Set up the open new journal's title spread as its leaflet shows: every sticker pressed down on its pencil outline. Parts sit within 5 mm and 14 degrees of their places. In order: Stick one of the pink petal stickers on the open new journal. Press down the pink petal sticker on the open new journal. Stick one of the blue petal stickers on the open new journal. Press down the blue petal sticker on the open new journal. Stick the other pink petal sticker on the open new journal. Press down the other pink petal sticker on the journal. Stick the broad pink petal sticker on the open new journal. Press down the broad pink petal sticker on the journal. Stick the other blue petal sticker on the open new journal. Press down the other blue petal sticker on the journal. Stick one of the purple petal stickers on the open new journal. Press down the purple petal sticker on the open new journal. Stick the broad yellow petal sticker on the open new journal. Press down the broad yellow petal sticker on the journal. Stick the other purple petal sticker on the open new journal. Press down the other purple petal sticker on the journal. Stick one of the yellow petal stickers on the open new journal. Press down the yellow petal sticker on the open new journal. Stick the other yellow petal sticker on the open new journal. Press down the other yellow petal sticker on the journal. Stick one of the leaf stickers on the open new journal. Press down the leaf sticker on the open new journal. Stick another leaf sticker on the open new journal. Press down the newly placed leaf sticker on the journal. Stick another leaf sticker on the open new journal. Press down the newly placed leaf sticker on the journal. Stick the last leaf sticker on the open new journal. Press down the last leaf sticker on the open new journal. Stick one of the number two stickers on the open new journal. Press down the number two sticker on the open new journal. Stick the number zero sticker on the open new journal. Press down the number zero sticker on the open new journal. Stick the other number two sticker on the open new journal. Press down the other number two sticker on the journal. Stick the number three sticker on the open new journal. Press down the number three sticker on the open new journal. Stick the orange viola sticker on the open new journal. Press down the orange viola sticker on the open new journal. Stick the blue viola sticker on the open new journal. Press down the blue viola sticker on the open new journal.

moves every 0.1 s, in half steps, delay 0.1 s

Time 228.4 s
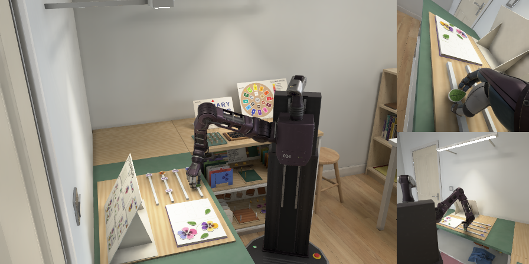C523 R489749664504600496450498414037t513515605i520565605m505564605r492534555l482533550e506648658

R504498491500574500500
R504498491500574500500e517496457
R505500493500572500500e520500449
R505500495500574500500
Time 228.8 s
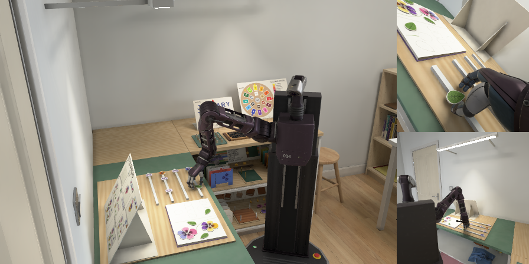C523 R489749662501600495414498450037t513514605i520565605m505564605r492534555l482533550e508645653

R505498497500574502500
R506498499500574502500e527494453
R506498499500572500500
R506500501500570500500
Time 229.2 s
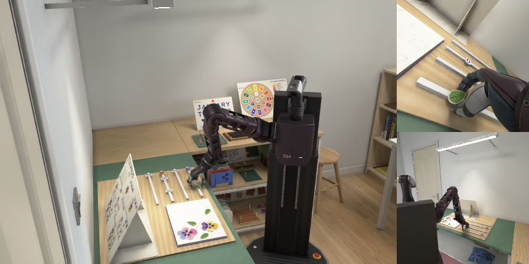C523 R490749661498600495400498500037t513514605i520565605m505564605r492534555l482533550e513644642

R506500501502564500500e536500449
R506498501502544500500
R502498502500520500500
R500498502500506502500
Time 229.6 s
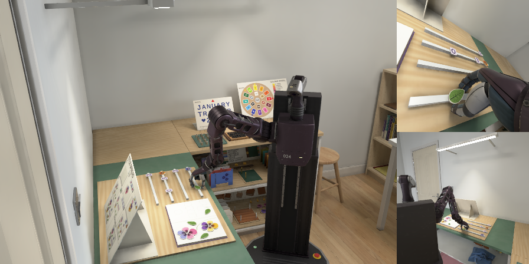C523 R491749662497600496409498541037t513514605i520565605m505564605r492534555l482533550e520644633

hold
hold
hold
hold
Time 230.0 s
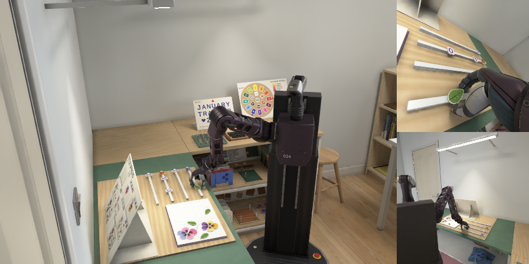C523 R491749662496600496410498544037t513514605i520565605m505564605r492534555l482533550e520644632

R502490502t500503500i500499500m500499500
R502482500500496500500t500502500i500498500m500498500
R502482498500476500500
R502490498500454500500e476488542
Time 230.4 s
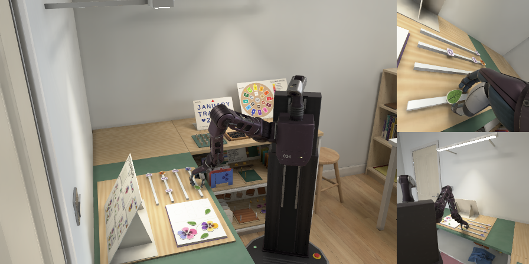C523 R491746662496600496409498541034t513516605i520563605m505563605r492534555l482533550e521642633

R502498498500442500500e466496552
R501500496500440500500
R503500493500440500500
R503498493500440500500
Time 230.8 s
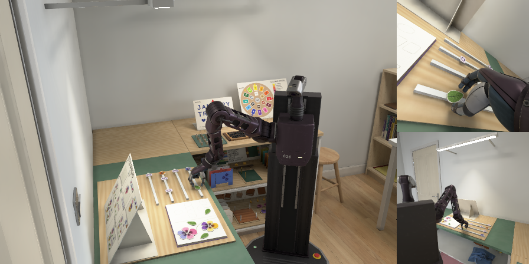C523 R490746661498600495400498502034t513516605i520563605m505563605r492534555l482533550e516641641

R501498496500440500500e480510523
R501498496498440498500
R501500496498440498500
R503502495500444500500
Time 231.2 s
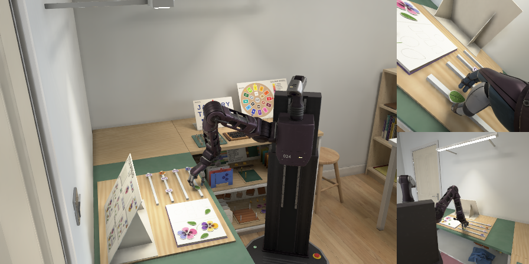C523 R491746660501600495408498461034t513516605i520563605m505563605r492534555l482533550e513642646

R503510497500462500500
R502518498
R502514500
hold
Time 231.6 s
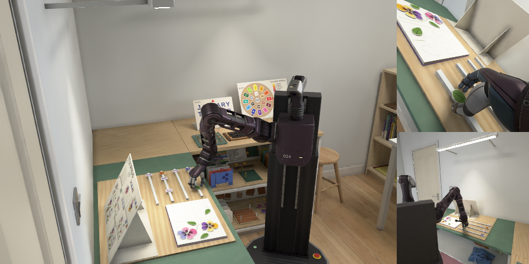C523 R491748659502600495419499441034t513516605i520563605m505563605r492534555l482533550e510646649

R502500500
hold
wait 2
Rt500505500i500495500m500495500
hold
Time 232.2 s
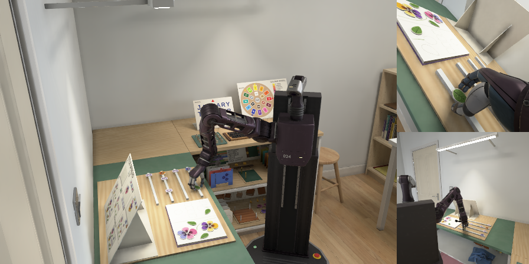C523 R491749659502600495419499442033t513516605i520563605m505562605r492534555l482533550e509646649

Rt500505500i500495500m500495500
Rt500505500i500495500m500496500
Rt500503499i500498499m500498499l500500499
Rt500503499r500500498
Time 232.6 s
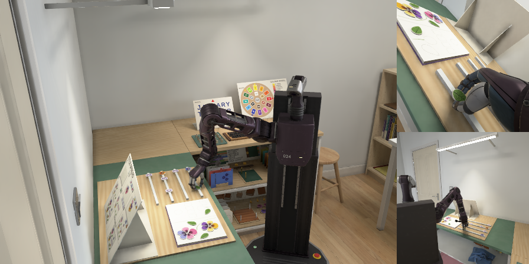C523 R491749659502600495419499442022t513521605i520557606m505557606r492534555l482533550e509646649

Rt500504499i499498499m500498499l500500498
Rm500498500
hold
R504498499i500498500r499500499
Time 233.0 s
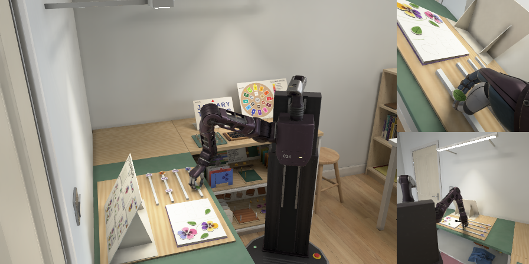C523 R491749659502600495419498442022t513522604i520557605m505556605r492534553l482533548e509646649

R504494499
R502488500
R502484500
R502482500
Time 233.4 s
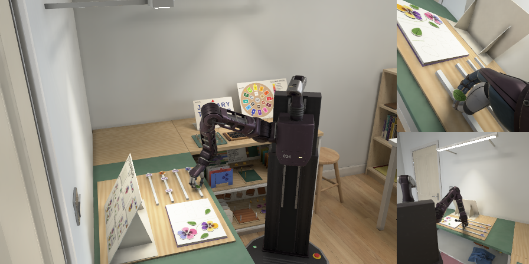C523 R491747659502600495419498442022t513522604i520557605m505556605r491534553l482533548e510645649

R500486500
hold
hold
hold
hold
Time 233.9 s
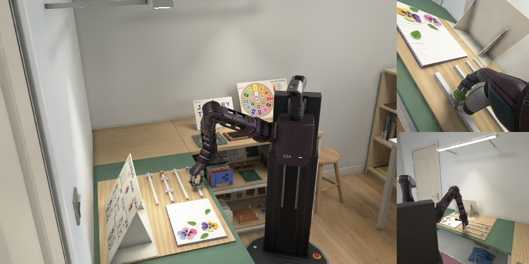C523 R491745659502600495419499442022t513522605i520557605m505556605r491534553l482533548e511643648

R507492484500498502500
R511484467500494502500
R516480441500490500500
R518480420500486500500
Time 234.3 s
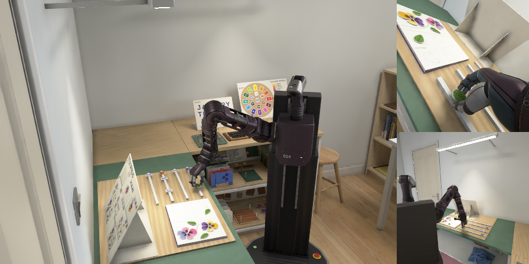C523 R492743655501600495420498440022t513522605i520557605m505556605r491534553l482533548e513642646

R522488401500484500500e553490433
R524498393500482500500e563508413
R524510403500484500500e559524414
R520518422500486500500e548534428
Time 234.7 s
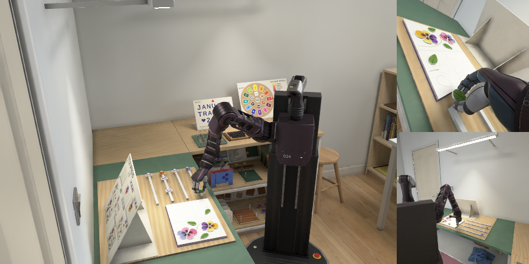C523 R495742635502600496428498431022t513522604i520557605m505556605r491534553l482533548e524639632

R513518448498490500500e533536446
R509516467498494500500e519528465
R506514482e506520482
R503512495e498516492
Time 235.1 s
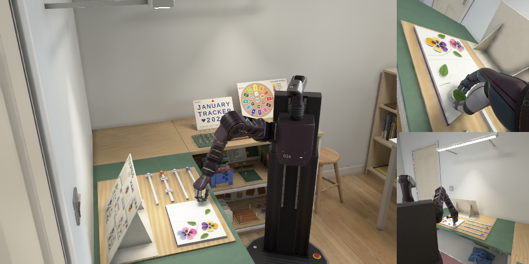C523 R498745625502600495432498427022t513522604i520557605m505556605r491534553l482533548e532646620

R500510502e498516492
R500506502e502516489
Re508514488
hold
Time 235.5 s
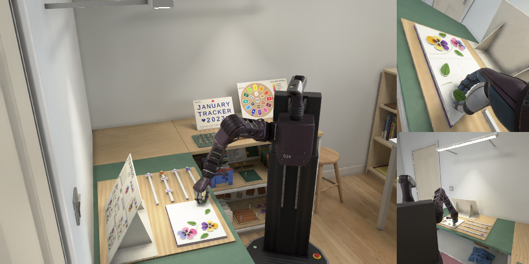C523 R498747625502600495432498427022t513522604i520557605m505556605r491534553l482533548e532649618

Re505508493
hold
R502500500
hold
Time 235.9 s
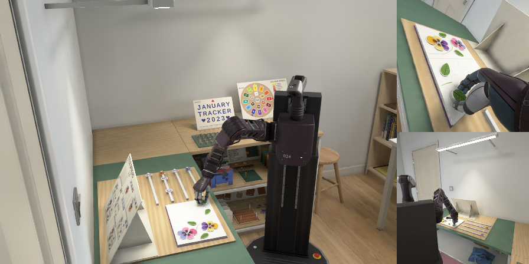C523 R498747625502600495432498427022t513522604i520557605m505556605r491534553l482533548e534650616

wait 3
Rt501502500i500499500m500499500
Rt499500500i500499500m500499500
Rt500498500i500502500m500502500
Rt500496500i500504500m500504500
Rt500496500m500504500
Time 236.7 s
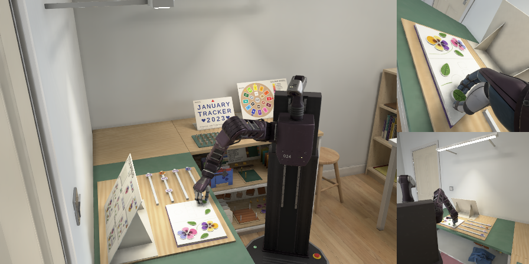C523 R498747625502600495432498427023t512521605i520557605m505556605r491534553l482533548e534650616

Ri500502500
Rt500497500m500502500
hold
R502496502t500497500
R502490502
